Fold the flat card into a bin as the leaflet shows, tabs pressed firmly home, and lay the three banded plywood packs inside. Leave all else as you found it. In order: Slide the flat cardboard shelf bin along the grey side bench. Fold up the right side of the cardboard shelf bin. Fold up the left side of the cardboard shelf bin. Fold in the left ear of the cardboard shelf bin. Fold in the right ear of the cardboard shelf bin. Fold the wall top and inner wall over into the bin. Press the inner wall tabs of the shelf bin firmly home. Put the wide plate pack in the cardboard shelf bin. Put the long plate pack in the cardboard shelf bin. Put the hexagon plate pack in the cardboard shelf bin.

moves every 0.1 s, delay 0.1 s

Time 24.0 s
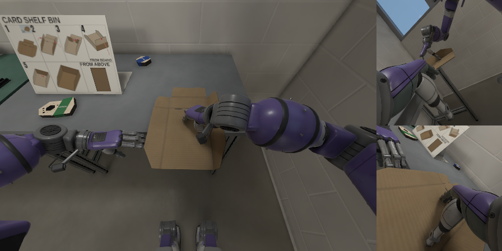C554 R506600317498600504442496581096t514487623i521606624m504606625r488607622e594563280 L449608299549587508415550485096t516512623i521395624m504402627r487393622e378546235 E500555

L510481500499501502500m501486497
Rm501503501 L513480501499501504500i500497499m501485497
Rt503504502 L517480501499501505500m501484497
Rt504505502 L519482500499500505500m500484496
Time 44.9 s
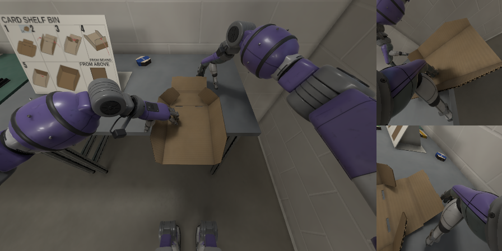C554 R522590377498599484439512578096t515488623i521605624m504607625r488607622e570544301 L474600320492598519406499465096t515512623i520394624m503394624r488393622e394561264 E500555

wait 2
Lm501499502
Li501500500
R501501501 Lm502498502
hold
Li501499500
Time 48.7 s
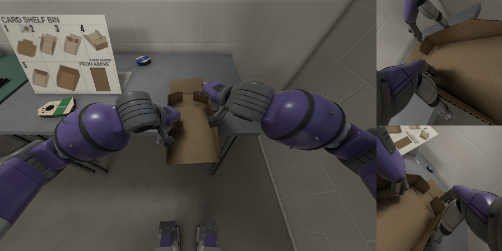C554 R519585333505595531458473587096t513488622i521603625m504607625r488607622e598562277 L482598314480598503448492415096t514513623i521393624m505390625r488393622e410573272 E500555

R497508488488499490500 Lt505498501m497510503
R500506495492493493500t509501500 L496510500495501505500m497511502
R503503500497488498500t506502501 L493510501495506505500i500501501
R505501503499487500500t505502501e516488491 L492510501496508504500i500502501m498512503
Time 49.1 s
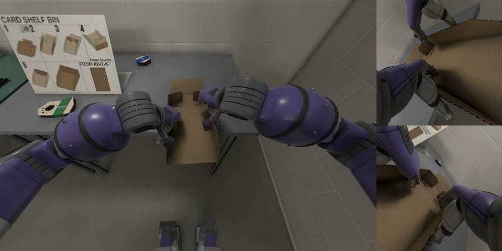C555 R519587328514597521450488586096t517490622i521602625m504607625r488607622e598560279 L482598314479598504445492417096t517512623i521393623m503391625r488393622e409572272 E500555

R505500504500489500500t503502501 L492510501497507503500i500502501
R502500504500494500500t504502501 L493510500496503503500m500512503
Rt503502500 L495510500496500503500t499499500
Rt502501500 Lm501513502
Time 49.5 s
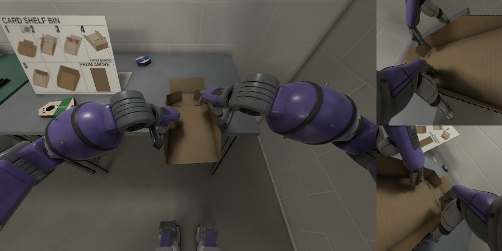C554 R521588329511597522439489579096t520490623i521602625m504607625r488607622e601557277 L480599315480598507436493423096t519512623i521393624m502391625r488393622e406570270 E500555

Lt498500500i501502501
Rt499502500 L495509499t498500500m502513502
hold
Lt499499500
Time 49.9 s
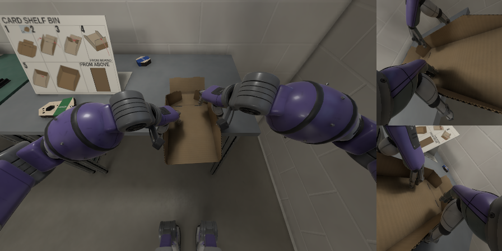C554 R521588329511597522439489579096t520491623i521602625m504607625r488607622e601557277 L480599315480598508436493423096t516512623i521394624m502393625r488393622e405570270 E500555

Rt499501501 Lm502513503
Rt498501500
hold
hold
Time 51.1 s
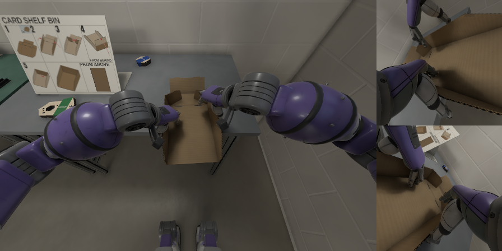C554 R521588329511597522439489579096t516492623i521603625m504607625r488607622e601557277 L480599315480598508437493423096t515509623i521397625m504394626r488393622e405570270 E500555

Lt501498501i500496499
Lm502512502
Li500496498
Lt501499500i500496499
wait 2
Li500498499
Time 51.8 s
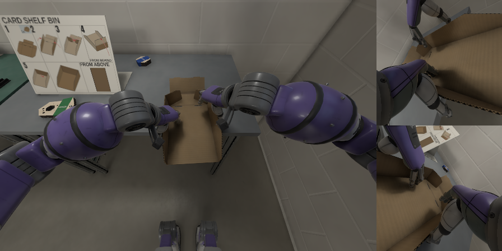C554 R521588329511597522439489579096t516492623i521603625m504607625r488607622e601557277 L480599315480598508437493423096t516507623i521393624m504393625r488393622e405570270 E500555

hold
Lt501500500i500501500
Li500502501
hold
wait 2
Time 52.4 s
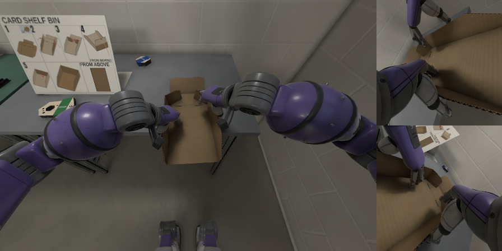C554 R521588329511597522439489579096t516492623i521603625m504607625r488607622e601557277 L480599315480598508437493423096t516507623i521393624m504394625r488393622e405570270 E500555

hold
hold
hold
Li501501500
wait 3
Li500502501m501512502
hold
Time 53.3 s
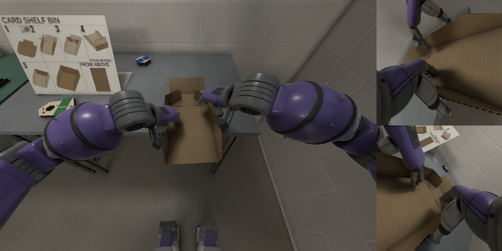C555 R521588329511597522439489579096t516492623i521604625m504607625r488607622e601557277 L480599315480598508437493423096t516508623i521394624m504394625r488393622e405570270 E500555

hold
hold
hold
Li500501500
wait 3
Li500503501
Lt500499500i500505501
Li500506502
Li500508502
Li500510503
hold
Li500511503
hold
Li500511503
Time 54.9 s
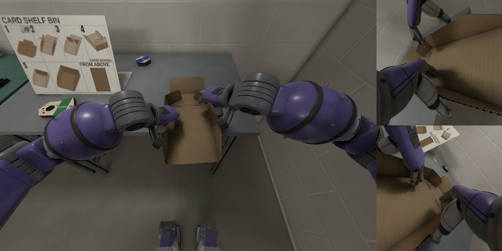C554 R521588329511597522439489579096t516492623i521604625m504607625r488607622e601557277 L480599315480598508437493423096t515508623i521397625m504396626r488393622e405570270 E500555

R501498503500497501500 L496510498495502503500i500512503m502508502
R503493509501490503500 L493511500496507502500m502507502
R505488515502485504500 L491511501497512501500m502506502
R505486519502484505500 L490511502498515501500i501510502m502504502
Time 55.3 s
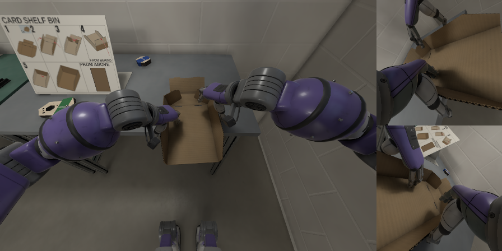C554 R522585333505597525430485570096t516492623i521604625m504607625r488607622e605554275 L479599316483598511429496430094t515508623i520399626m504398626r488393622e402569268 E500555

R505485526499486505500 L490511502498515501500m502503501
R504484539493492504500t500499501 L490511502498515501500m502502501
R501484550489497503500t499497501 L491503502497513501500t500502501m502501501
R499485554487500502500 L493483501497508502500t500503500m502500500
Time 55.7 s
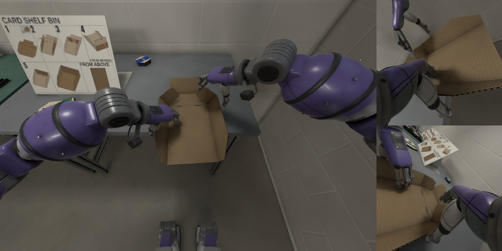C554 R523578348496599517422486561096t516491623i521604625m504607625r488607622e601549281 L476599318488598516416499446093t516508623i520401626m505398627r488393622e396564264 E500555

R499489552487501501500t499497499 L498463500497502503500t500504500i501508502m501500500e501482518
R498494550486503500500 L505453500498498501500i501494499m499496498e506481523
R497501547485505498500 L510461500498495499500i500488497m498495498
R496507540486506496500t500499500 L513477501498491497500i500488497
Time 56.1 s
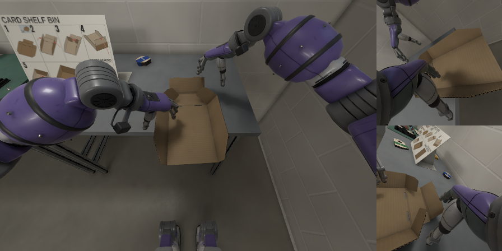C555 R522575368496600495424500565096t515488623i521604625m504607625r488607622e582543296 L477583317488598514416497445096t516512623i522402626m505396626r488393622e397558271 E500555

R496511533488506495500 L515491501497488496500i500492498
R497518523492504496500 L519497501497486495500
R498526514496501497500 L523498501497484494500i500499500
R501533506498499498500 L525499501497484494500
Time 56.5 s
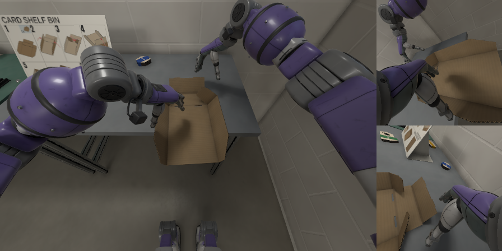C555 R520582378500598482428512568096t515487623i521604625m504607625r488607622e563538303 L486580318493599507429500430096t516512623i521395624m504394625r488393622e405561277 E500555

R501534501 L526500501497484494500
R501524500500499499500 L522506501497485495500
R501511500 L519515501497487495500
R500502500 L512527501498493497500
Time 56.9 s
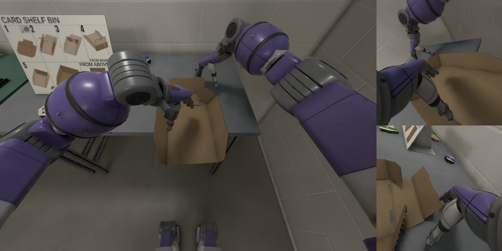C555 R521592378501598481427514567096t515488623i521604625m504607625r488607622e560542303 L496583318500600502447501416096t516512623i521394624m504394625r488393622e415567281 E500555

L505536500500498499500
L500537499
L499531500e494510488
L500524500
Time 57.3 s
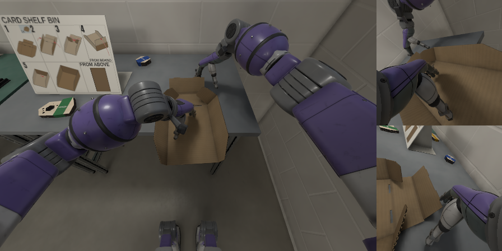C555 R520592378501598481427514567096t515488623i521604625m504607625r488607622e560542303 L497597318501600501448502415096t516512623i521394624m504394625r488393622e415573276 E500555

L500519500
L500512500
L499511499t500499500m500499501
hold
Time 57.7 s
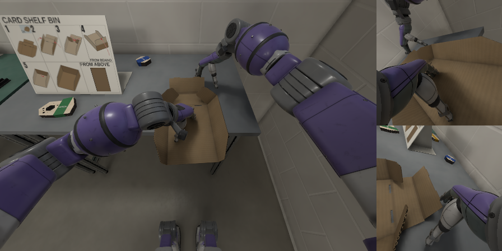C554 R521591378501598481427514567096t515488623i521604625m504607625r488607622e560542303 L497600319501600503448503415096t515514622i521394624m504395624r488393622e414574275 E500555

hold
Lt500497501m500498502
hold
hold
Lt500497501m501498501
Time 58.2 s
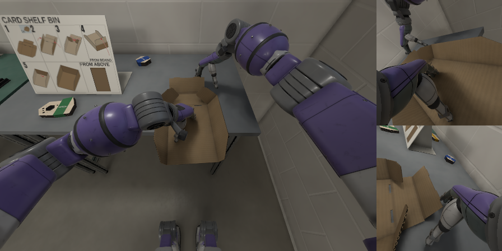C554 R521592378501598481427514567096t515488623i521604625m504607625r488607622e560542303 L497600319502600504448504415096t515514622i521394624m504395625r488393622e414574275 E500555

Lt500496501
Lm501497501
hold
Lt501496501
Lt501495501
hold
Lt501494502
Lm501497501
R501505500499498500500 L499512500500500501500t501494501
R501511498498496500500 L499512499504500501500t500495501
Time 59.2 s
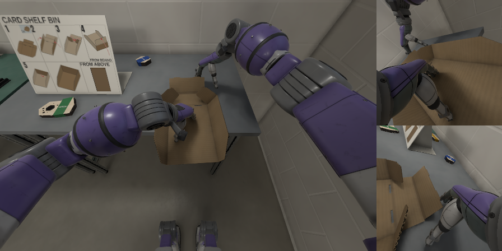C554 R521592378502598481427514567096t515488623i521604625m504607625r488607622e560542303 L497600319502600504448504415096t515513622i521394624m504394626r488393622e414574275 E500555

R501511494497491500500 L499512498507500501500m500497500
R501506489495486499500 L500512498508500500500m500497499
R502502485495484498500 L500512499506500500500
R501502483497484498500 L499512500
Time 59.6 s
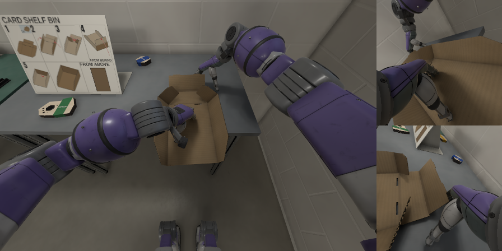C554 R521595374506597476418518554096t515488623i521604625m504607625r488607622e555541304 L497599318501599514449513415096t514513622i521394624m504393625r488393622e413576273 E500555

R502503484499486499500 Lt501495501m500498500
R501503487499489499500i500502499
R501501492499492499500 Lm500499500
R500501496499495499500i500503499
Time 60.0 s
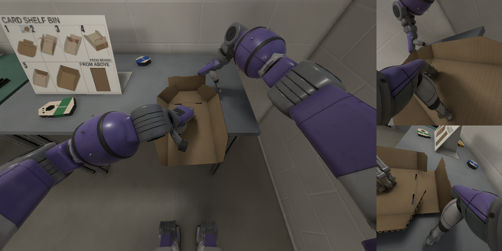C554 R522595368512597477409520537096t515488623i521604625m504607625r488607622e559543303 L497600318500599515448513415096t514512622i521394624m504392625r488393622e413576273 E500555

R500502498 L499512502498500500500t502496501
R500502499500498500500i501505498 L499512503494500500500m500500501
R500501499 L499512504491500500500
R500500498e508499499 L499512503490500500500t502495501
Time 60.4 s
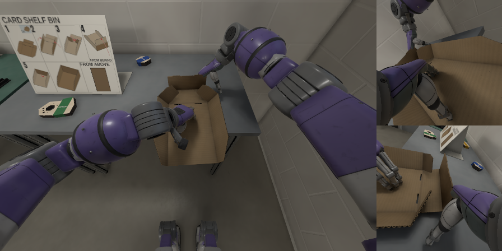C554 R522595366513596477408521534096t515488623i521606624m504607625r488607622e560544303 L497600318501600508448507415096t515513622i521394624m504393625r488393622e414575274 E500555

R500496497 L499512502493500500500m500500501
R501491495i501503499
R501488493 Lm500501502
R501488491
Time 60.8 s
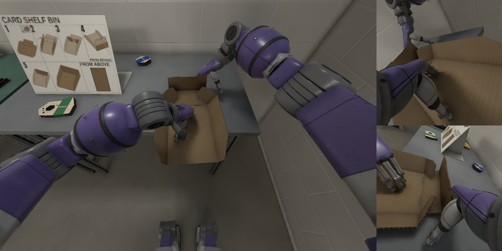C554 R523592364513596477408521534096t515488623i520606624m504607625r488607622e566543302 L497600319501600503448503415096t515512622i521394624m504393625r488393622e415574275 E500555

R500490490i502501500
R500491490
R501492489i502499500 Lt501495501
R501493489i502498501
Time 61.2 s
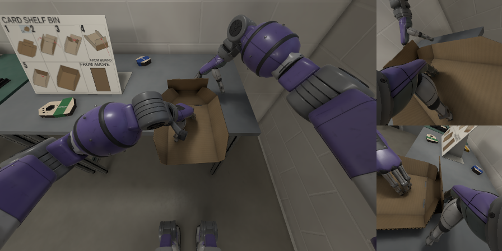C554 R523588360513596477408521534096t515488623i520608623m504607625r488607622e572544300 L497600319501600503448503415096t515513622i521394624m504393625r488393622e414574275 E500555

R501496493
R500499498i503498501
Ri503497501 Lm499501501
Ri502497501 Lt500495501
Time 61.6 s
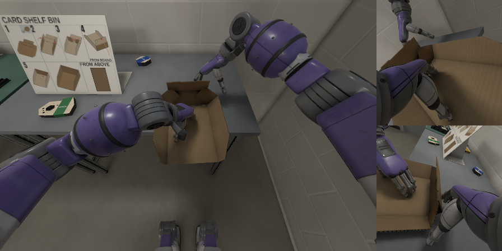C554 R523586357513596477408521534096t515488623i521608623m504607625r488607622e574544299 L497600319501600503448503415096t515513622i521394624m504393625r488393622e414574275 E500555

Ri502497501
hold
Lm500502501
Ri501497501
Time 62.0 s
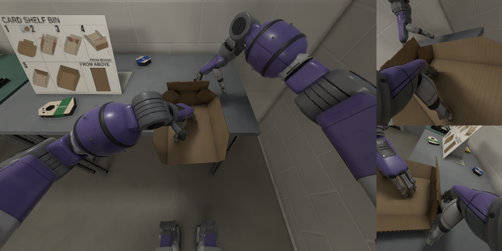C554 R523586357513596477408521534096t515488623i522606624m504607625r488607622e574544299 L497600319501600503448503415096t515513622i521394624m504393625r488393622e414574275 E500555

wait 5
Ri500498500
Lm499502502
Ri500497501
Ri500496502
Ri501494502
Ri501492502
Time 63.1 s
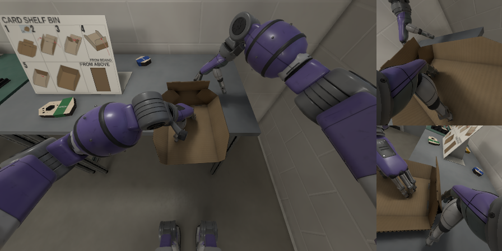C554 R523586357513596477408521534096t515488623i521604625m504607625r488607622e574544299 L497600319501600503448504415096t515513622i521394624m504393625r488393622e414574275 E500555

Ri501492502
Ri501493502
Ri501493502 Lm500503501
hold
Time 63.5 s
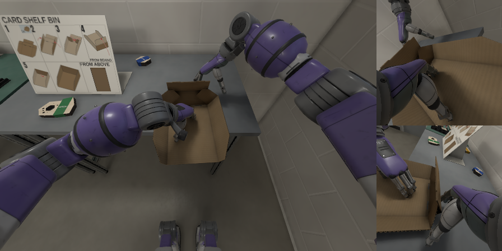C554 R523586357513596477408520534096t515487623i521599626m504607625r488607622e574544299 L497600319502600503448504415096t515513622i521394624m504393625r488393622e414574275 E500555

hold
Ri501497500
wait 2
Ri500496501
R501501502500500500500i500495502
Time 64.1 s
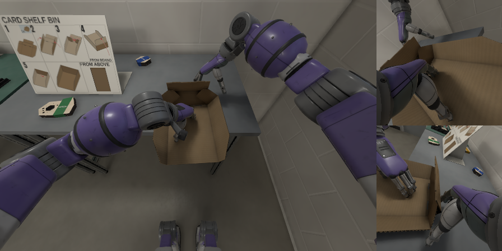C554 R523586357513596477408521534096t515487623i521597626m504607625r488607622e574544299 L497600319501600503448503415096t515513622i521394624m504393625r488393622e414574275 E500555

R499503517500504500500
R496506533500509501500
R495507536501513501500i501500499
R496508530503515501500i501506498
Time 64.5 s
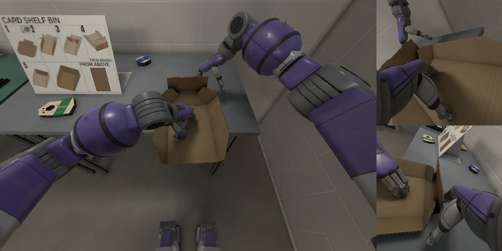C554 R522587365510596475411520542096t515487623i521592628m504607625r488607622e564542303 L497600319501600503448503415096t515513622i521394624m504393625r488393622e414574275 E500555

R497506523504517501500i500512497
R498506516505517501500i500511498 L499509499m499503502
R498506513506518501500i500507498 L499493500
R499506512505517501500 L499473500e501487513
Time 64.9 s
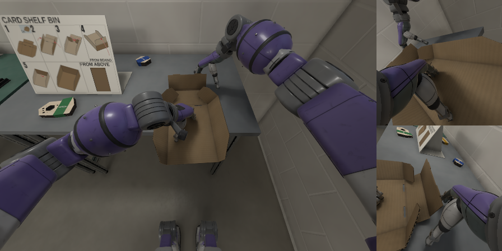C555 R520590374502598480426515566096t516488623i521604625m504607625r488607622e565543302 L497599318501600502448502414096t515510623i521394624m504394626r488393622e415574275 E500555

R499503508504511501500 L498455501t500500501e502479519
R499501503502504501500 L495453499t500503500m501499499e502478518
L491468499501506502500m501498498
L488483500502513503500t500502500
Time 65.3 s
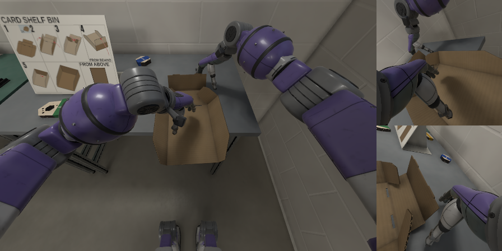C555 R519591377499599483433512573096t516487623i521601626m504607625r488607622e567545301 L495583318501600502447502415096t515510623i521394624m504396626r488393622e414565282 E500555

L484495501502516504500
L481499500503517505500t500501500m500499500
L480500499503517505500
L480501499503517505500
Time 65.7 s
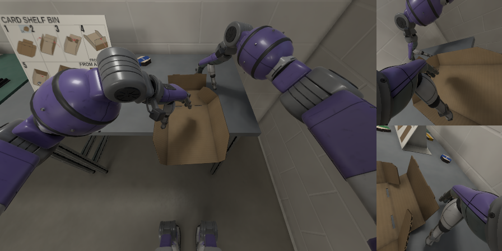C555 R519591376499599483433512573096t516487623i521601626m504607625r488607622e567545301 L488581318495600507429501430096t515512623i521394624m504394625r488393622e406561278 E500555

L479502500503517505500
L480503500503516505500
L482507500502515504500
L484513500502513504500
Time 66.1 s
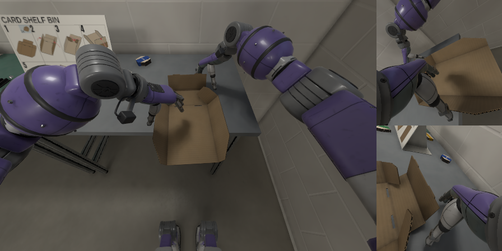C555 R519591376499599483433512573096t516487623i521601626m504607625r488607622e567545301 L479581318490599514414498450096t515512623i521394624m504394625r488393622e398557272 E500555

L489525500501508503500
L495536499
L499536499
L500529500
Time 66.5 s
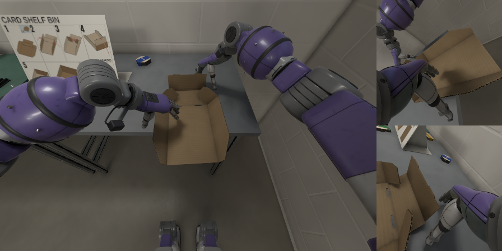C555 R519591376499599483433512573096t516487623i521601626m504607625r488607622e567545301 L475593318488598515409495459096t515512623i521394624m504394625r488393622e396561266 E500555

L501521500
L501517500
L500511500500500500500
R500501500
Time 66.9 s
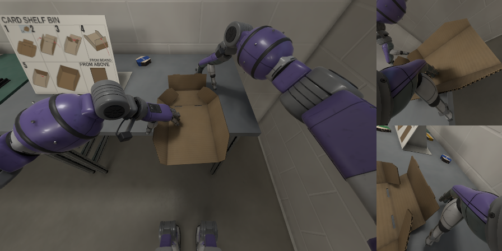C554 R519591377499599484433512573096t516487623i521601626m504607625r488607622e567545301 L476600319490598517409498458096t515512623i521395624m504395625r488393622e395563265 E500555

L499509500
L499509500m501498501
Lm501497501
R501502495501494498500e506499499 L500509498497496504500
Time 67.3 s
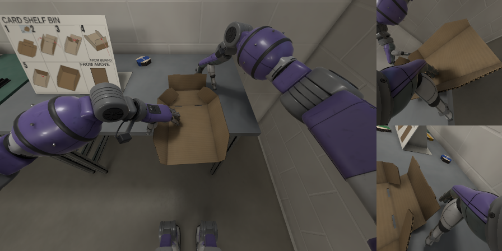C554 R519591376499599484433512573096t516487623i521601626m504607625r488607622e567545301 L476600319491598518409500459096t515512623i521394624m504395625r488393622e395563264 E500555

R503504487503488497500e515502496 L502510497497492504500
R507503479504488496500 L504510495497487504500
R508501473504492496500 L505510494496482504500m501497502
R507499472506496499500 L507509493495480505500
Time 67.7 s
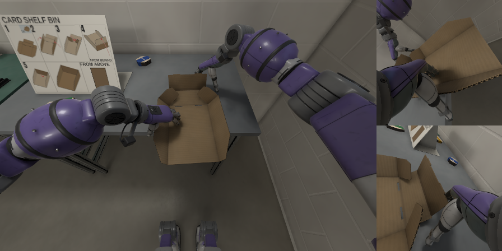C554 R521592370506599489424512563096t516488623i521601626m504607625r488607622e577547297 L477600317489598517415500447096t514513623i521394624m504392624r488393622e397566264 E500555

R504497475508500504500i500505498 L507508493495480506500
R500496477511502508500i500506498 L507508494495481507500m500502502
R497495479512504510500i500506498 L507509495495484506500t504497501e522510516
R496495479511507509500i501505498 L506509496495487505500t506496502m499504502
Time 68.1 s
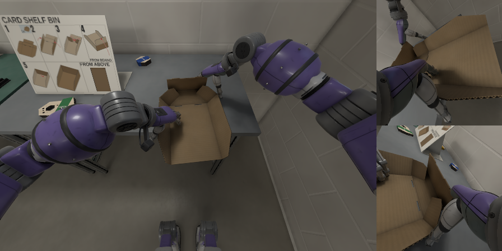C554 R522590359500600504424497565096t514487623i520605624m504607625r488607622e592552287 L480599315483598509432495427096t511515622i521394624m505390625r488393622e404570269 E500555

R495495479509511506500 L504510497495489505500t507496502m499504501
R493495478507515504500 L503510497495490505500t508497502m498505501
R493496478506517502500t502501501e508506489 L503511497496490505500m498505501
R493497477505516500500t503501501i502501500 L504511497496489504500t508496502m498506502
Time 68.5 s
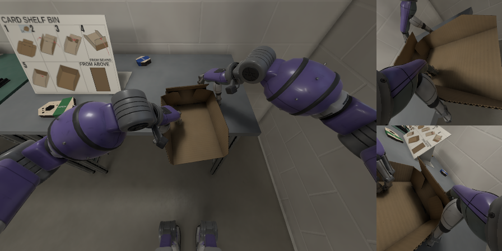C554 R520587350494598518437482576096t513487623i520607624m504607625r488607622e599555280 L482598314480598503442491419096t515513623i521394624m505390625r488393622e409572272 E500555

R493497475505514499500t504501501 L503510497496488504500m499506502
R495498475505511498500 L501510497496490504500m499507503
R497500476505507497500t505500500 Lt501499500m499507502
R498502478502503495500i501497501 L498511499t501500500m499508503
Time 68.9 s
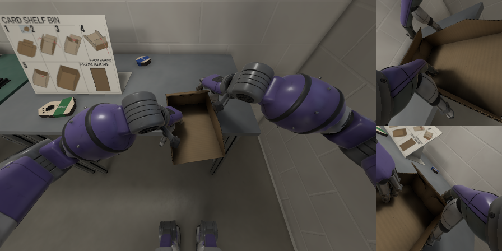C554 R519585340499596527452476584096t511489623i522610623m504607625r488607622e600559277 L484598313479598501453491412096t518510624i521395624m505391625r488393622e413574274 E500555

R497504478498502494500t508499500i501496501 Lt500501500m498509503
R497507480494501491500t510498500i500495502 Li501498499m499509502
R497510483490500489500t512498500i500494502m501498500 Lt500501499m499509502
R499509491492494492500i500493503m501495501 L495510500495502503500t500499500m499510502
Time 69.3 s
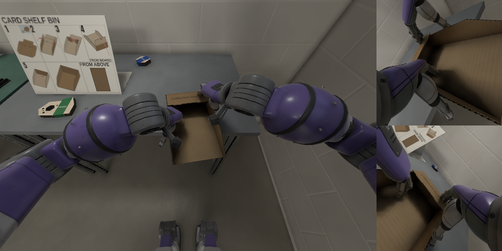C554 R519586332509596525451483585096t509489623i521610622m503611624r488607622e597559280 L484598313479598502453492412096t516512623i521395624m504391625r488393622e413574274 E500555

R502508498495488496500t515498500m502493502 L493510500495507503500
R504506503497487498500t510498500i500495502m502493502 L492511501496509503500t499501500m500509502
R505505505498488499500t508499500i500497501m503493502 L492511500497508503500t499501500i502500500m500510503
Ri500501500m503493502 L493510500496505503500i502501501
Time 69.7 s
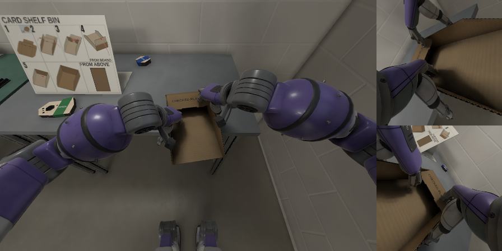C554 R521587331511597523437489577096t522487623i521602625m503608625r488607622e602556277 L482599314480598505444493418096t516512623i520394624m503393625r488393622e409572272 E500555

R501504503498498499500t495501501i500503499 Li502503501
Rt492501500 L496510499i501504501
Rt492501500i500503499 Li501505501m501510502
L496510499495499503500i500506502
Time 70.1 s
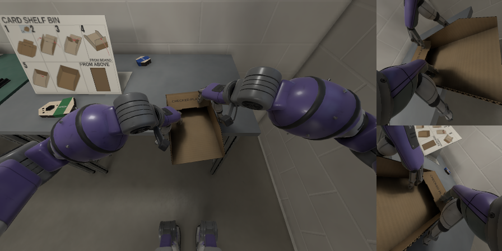C554 R521587332510597523434489574096t518487623i521604625m505605626r488607622e602556277 L482599314480598507440493420096t515512623i521394624m503393625r488393622e408572271 E500555

L496508498t500498501i500510504m501508502r500502500
L494494497t500493501i500514502m501509500r500508500
Rm500498500 L493475497t499489501i500517501m501513500r500512500
L496457498t499486501m500510499r500512500
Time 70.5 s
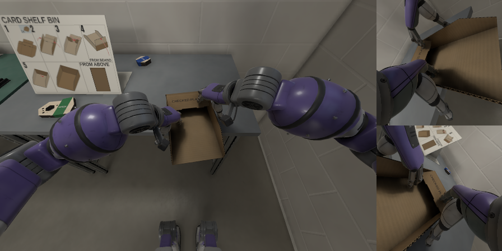C555 R521587331510597523434489574096t515488623i522606624m505604626r488607622e602556277 L481596313478598504441490420092t516509624i521405626m504401626r488398622e408570273 E500555

L500451499498499501500i500508500m500511500r500506500e509478525
R501502501m499499500 L503458508499496499500i500505500m500512500r500497500e508472526
Rm499500501 L505470518498491498500i500505500m500512500e506469525
L507486528498487496500t500499498i500504500m500505500e508476519
